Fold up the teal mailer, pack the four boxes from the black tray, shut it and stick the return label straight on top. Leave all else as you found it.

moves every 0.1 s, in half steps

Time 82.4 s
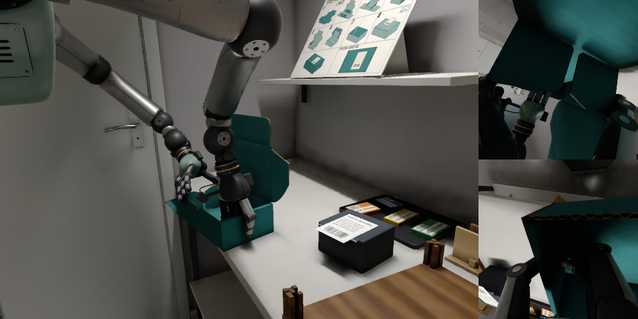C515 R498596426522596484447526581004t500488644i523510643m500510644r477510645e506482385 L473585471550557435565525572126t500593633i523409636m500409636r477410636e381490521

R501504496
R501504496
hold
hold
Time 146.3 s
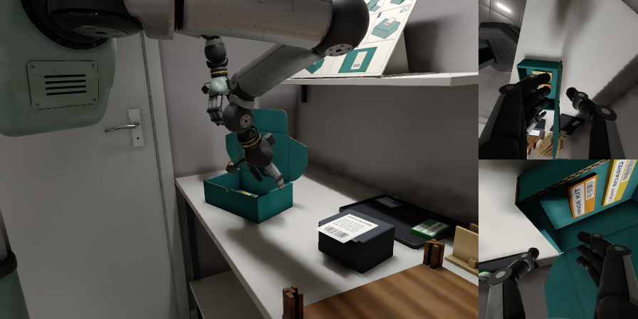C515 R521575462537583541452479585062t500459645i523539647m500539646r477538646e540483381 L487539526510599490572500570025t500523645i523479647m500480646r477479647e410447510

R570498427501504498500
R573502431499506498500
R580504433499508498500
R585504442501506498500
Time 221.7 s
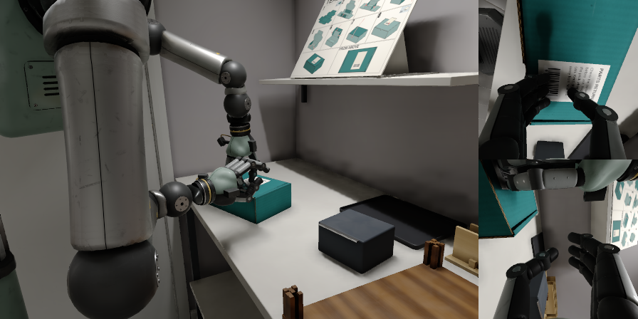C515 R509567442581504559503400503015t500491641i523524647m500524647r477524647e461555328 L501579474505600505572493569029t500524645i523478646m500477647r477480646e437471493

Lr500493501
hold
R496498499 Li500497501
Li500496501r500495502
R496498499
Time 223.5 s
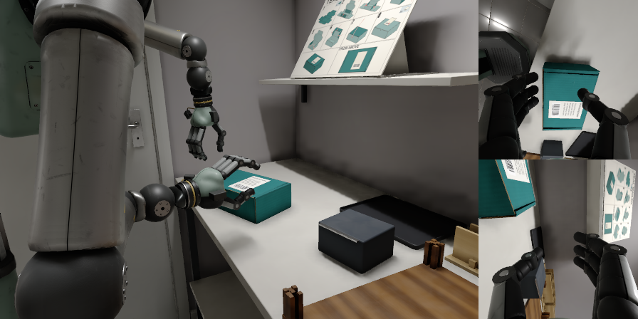C515 R502563429581503558502400502049t500466645i523533647m500533647r477533647e456550316 L471559498506600505573492568064t500541645i523460647m500460647r477460647e406456514

L436484546e437482520
L469492522
hold
L501500498501502502500
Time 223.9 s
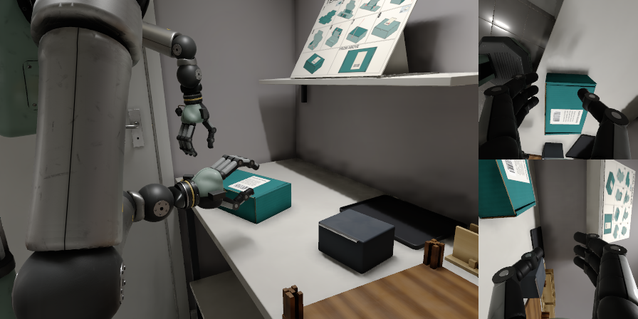C515 R502563429581503558502400502050t500466645i523533647m500533647r477533647e456550316 L465558503506600505573493568064t500541645i523460647m500460647r477460647e398454517

hold
L499498498
hold
hold
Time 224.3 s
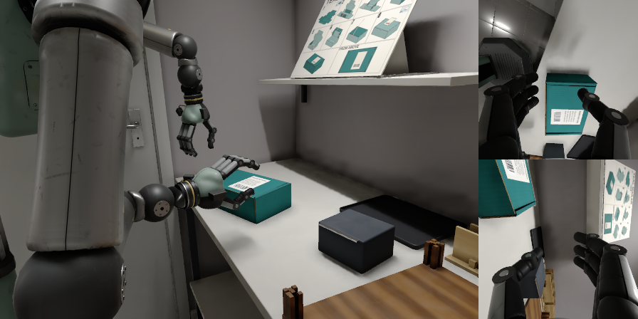C515 R502563429581503558502400502050t500466645i523533647m500533647r477533647e456550316 L465558503505600505573493568064t500541645i523460647m500460647r477460647e398454517

hold
hold
hold
hold
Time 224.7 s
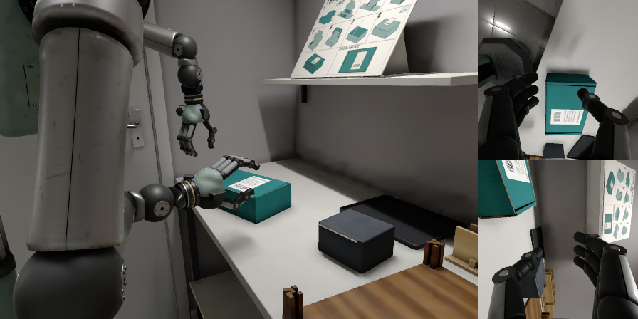C515 R502563429581503558503400502050t500466645i523533647m500533647r477533647e456550316 L466558503505600505573493568064t500541645i523460647m500460647r477460647e398454517

hold
hold
hold
hold
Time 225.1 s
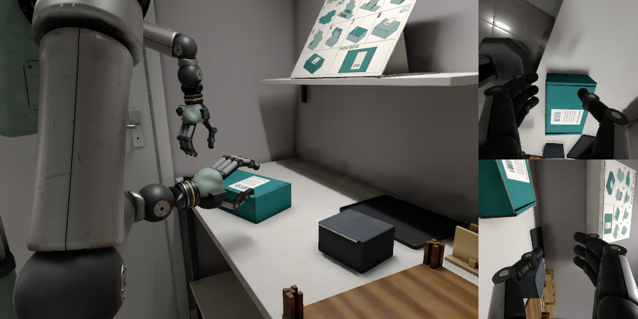C515 R502563429581503558502400502050t500466645i523533647m500533647r477533647e456550316 L466558503505600505573493568064t500541645i523460647m500460647r477460647e398454517

done
